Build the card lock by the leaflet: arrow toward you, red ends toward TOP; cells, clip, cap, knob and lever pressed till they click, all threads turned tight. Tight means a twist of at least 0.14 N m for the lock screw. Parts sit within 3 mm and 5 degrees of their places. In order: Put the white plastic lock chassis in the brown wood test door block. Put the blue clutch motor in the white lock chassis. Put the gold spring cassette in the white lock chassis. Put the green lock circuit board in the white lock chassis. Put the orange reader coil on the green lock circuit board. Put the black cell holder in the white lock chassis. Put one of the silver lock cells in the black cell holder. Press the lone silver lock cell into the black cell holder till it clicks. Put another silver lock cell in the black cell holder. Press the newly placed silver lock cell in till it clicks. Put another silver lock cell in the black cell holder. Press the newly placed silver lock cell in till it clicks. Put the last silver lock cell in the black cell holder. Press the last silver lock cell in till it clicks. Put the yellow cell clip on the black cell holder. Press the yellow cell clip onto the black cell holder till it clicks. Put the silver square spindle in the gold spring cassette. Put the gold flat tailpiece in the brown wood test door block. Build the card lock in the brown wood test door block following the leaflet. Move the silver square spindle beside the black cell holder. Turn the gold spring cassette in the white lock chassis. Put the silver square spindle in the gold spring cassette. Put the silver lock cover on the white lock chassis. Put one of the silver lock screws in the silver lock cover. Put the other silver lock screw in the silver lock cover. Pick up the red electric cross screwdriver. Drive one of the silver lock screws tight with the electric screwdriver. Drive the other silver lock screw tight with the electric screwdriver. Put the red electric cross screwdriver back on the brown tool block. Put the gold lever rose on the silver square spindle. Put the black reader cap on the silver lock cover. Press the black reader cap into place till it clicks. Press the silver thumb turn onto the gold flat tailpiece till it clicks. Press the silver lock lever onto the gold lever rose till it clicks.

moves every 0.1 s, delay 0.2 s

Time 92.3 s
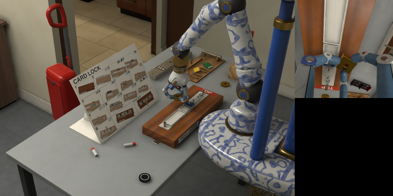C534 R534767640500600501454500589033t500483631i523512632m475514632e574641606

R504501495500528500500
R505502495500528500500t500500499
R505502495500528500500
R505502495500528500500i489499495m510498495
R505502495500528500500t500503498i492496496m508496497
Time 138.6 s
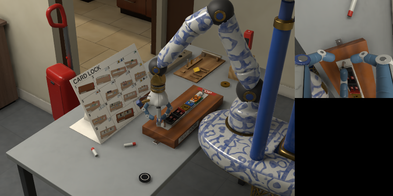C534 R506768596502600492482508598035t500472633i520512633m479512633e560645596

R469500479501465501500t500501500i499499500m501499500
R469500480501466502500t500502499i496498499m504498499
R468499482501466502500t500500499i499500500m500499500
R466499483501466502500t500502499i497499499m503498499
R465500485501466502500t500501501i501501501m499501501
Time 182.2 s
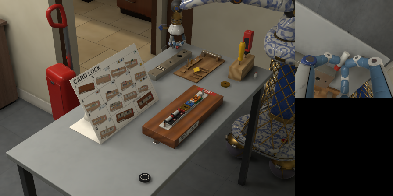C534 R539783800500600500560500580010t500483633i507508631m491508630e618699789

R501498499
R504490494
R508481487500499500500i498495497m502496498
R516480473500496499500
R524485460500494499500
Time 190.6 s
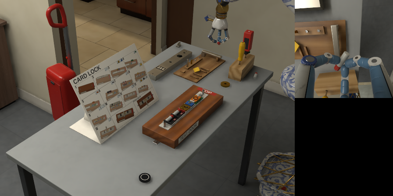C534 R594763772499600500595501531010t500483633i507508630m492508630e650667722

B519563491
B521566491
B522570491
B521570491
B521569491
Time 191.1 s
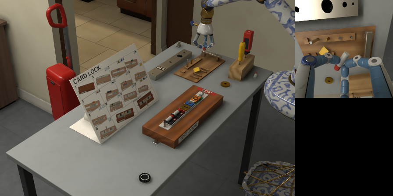C534 R570763753499600500596501529010t500483633i507508630m492508630e625667702

B522569491
B521566492
B520563492
B518559492
B516554493
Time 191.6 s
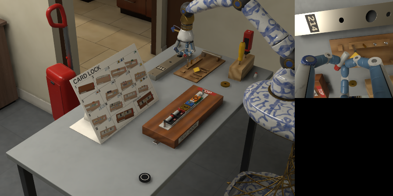C534 R544763735499600500597501526010t500483633i507508630m492508630e597667682

B515548494
B512540495
B510533495
B508526496
B505517498
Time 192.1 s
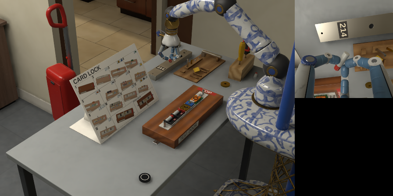C534 R527763723499600500597501523010t500483633i507508630m492508630e578667669

B502508499
hold
hold
hold
hold
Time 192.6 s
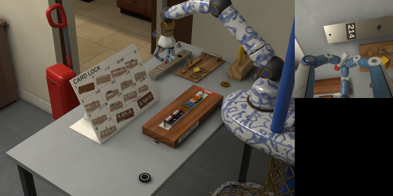C534 R523763721499600500597501523010t500483633i507508630m492508630e575667666

hold
R504500488500496500500
R508501474500490500500
R513500461500483500500
R515500453500478500500
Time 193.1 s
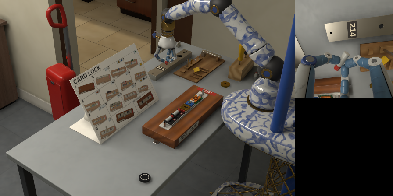C534 R525763716499600500596501529010t500483633i507508630m492508630e576664664

R516501452500475500500
R515501453500473499500
R513501456499472499500
R511501459499472499500
R509501460499472499500
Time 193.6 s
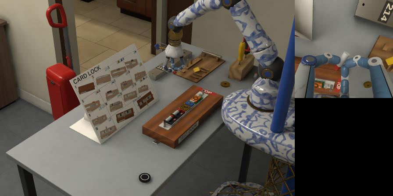C534 R532764692499600500574501568010t500483633i507508630m492508630e585651653

R508501461500472499500
R506501462500473499500
R505500462499473499500
R503500462499473500500
R502501463500472500500
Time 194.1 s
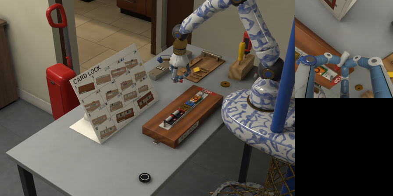C534 R536764672500600500532500595010t500483633i507508630m492508630e590646646

R500501463500472500500
R499501462499473499500
R497501461499473499500
R495501461500473500500
R493501459500472500500
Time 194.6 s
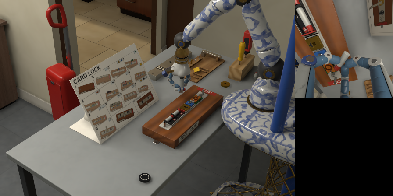C534 R536765652500600500482500598010t500483633i507508630m492508630e592644641

R491501458500472500500
R489501456499473500500
R488501454499474500500
R487502451500475500500e486507493
R487504452500478500500
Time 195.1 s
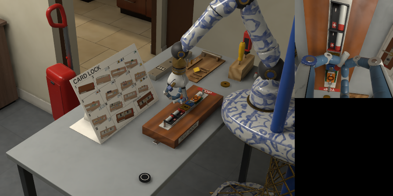C534 R530766627500600500434500575010t500483633i507508630m492508630e588645635

R490507462499484500500
R493509473499491500500
R497506487499496501500
R499502496
hold
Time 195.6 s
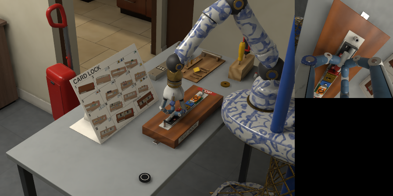C534 R526769612500600500420500560010t500483633i507508630m492508630e581649632

hold
R499503499
R498506499
R498507499
R498506499
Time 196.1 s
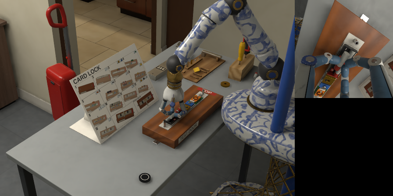C534 R525770612500600499420500560010t500483633i507508630m492508630e580650632

R499505500
R499505500
R500505500
R500504500
R500503501
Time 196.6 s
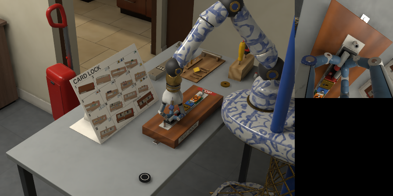C534 R525773612500600499420500560010t500483633i507508630m492508630e578651632

hold
R500500500
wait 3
Rt500506496i499496498m500497499
Rt500502497i504499500m496499500
Rt500498499i509502502m492502502
Rt500496500i511503503m490503503
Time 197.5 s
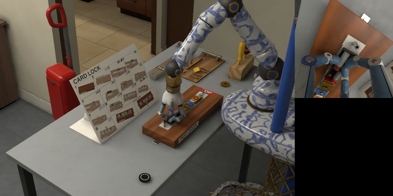C534 R525774612500600499420500560010t500483633i507508630m492508630e577652632

Rt500496500i510503502m491503502
Ri505502501m496502501
Rt500499500
hold
R500499500
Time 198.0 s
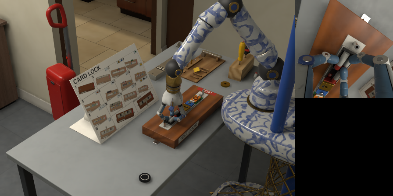C534 R525774612500600499420500560027t500478633i518511633m482511632e577652632

R500498500
R501497500
R502496499
R503495499
R503494499501501499500
R502495499
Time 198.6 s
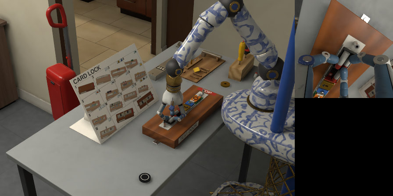C534 R525773611500600499420500560027t500478633i518511633m482511632e579651631

hold
hold
Rt500504500i498498500m502499500
Rt500506500i496497500m504498500
Ri496497500
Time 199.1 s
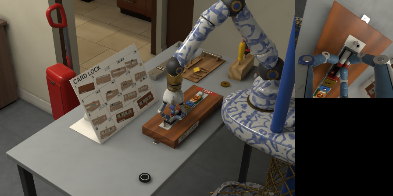C534 R526771611501600500420500561026t500479633i518510633m482511632e579650631

Rt500504500i495498500m504497500
Rt500504500i495498500m504497500
Rt500504500i495498500m504497500
Rt500504500i495497500m504498500
Rt500505500i495497500m504498500
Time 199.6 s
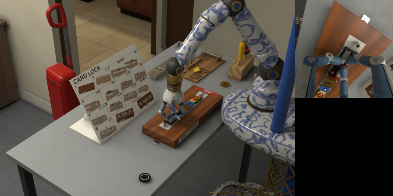C534 R526771611501600500420500561011t500487633i511507633m488507633e579650631

Rt500505500i495497500m504498500
Rt500505500i495497500m504498500
Rt500505500m504498500
R500504500i497498499m505497500
R500508500t500503497i496497496m504498497
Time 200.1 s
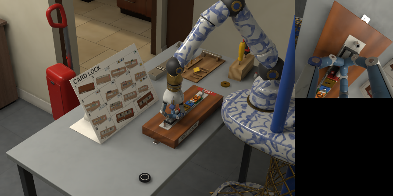C534 R526771611501600500420500561000t500493634i506504634m492505633e579650631

R500511500t500504497i494496496m504497497
R501511500t500507495i490494492m508495493
R501508500t500514490i482489484m517490485
R501504500t500517487i479487479m521488480
R501498501t500510491i485490486m514491487
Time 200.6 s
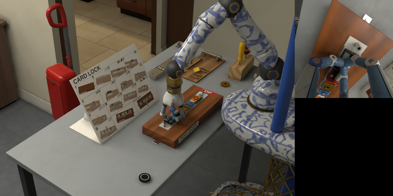C534 R526774611500600500420500561000t500494632i505504633m494504632e577652631

R501490501t500499498i498498496m503498496
R500484500t500491500i507503500m494503500
R500483500t500491501i508504500m493504501
R500489500
hold
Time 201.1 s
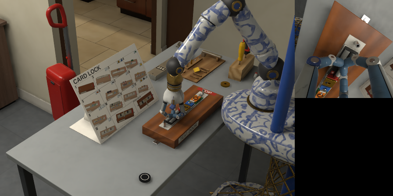C534 R526770611500600500420500561007t500488632i509506632m490505631e580649631

hold
hold
R500486500t500498500i502501500m498502500
R500471500t500493500i506504500m494504500
R501456501
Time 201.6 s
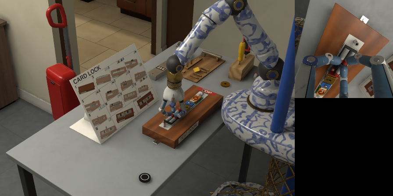C534 R526767611501600500420500561015t500485633i513508632m487507633e582648631

R503449502
R507444506
R513446512500499500500
R523454523501499500500
R532465532502498500500
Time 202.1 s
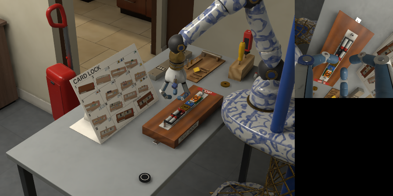C534 R528741614499600500420499560028t500478633i519511632m481511633e599640630

R539478538502498501500
R541489541501498501500
R543496543502498501500
R543499543502498501500
R543500542502497501500
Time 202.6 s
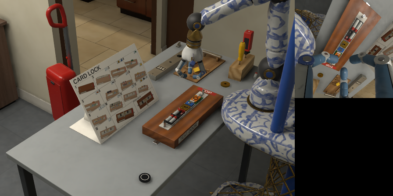C534 R547730633496600502418495557028t500478633i519511632m481511633e625635624

R544501543502497501500
R544501544503497502500
R544500544503497502500
R544500544503497502500
R543500543503497502500
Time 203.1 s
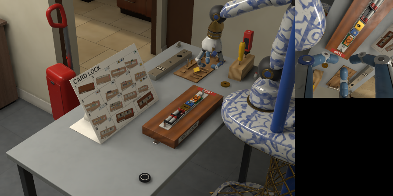C534 R569730654490599505415489552028t500478633i519511632m481511633e642637616

R544501543503497502500
R544501543502497502500
R543500544502497502500
R543500544503497502500
R543501543503497502500
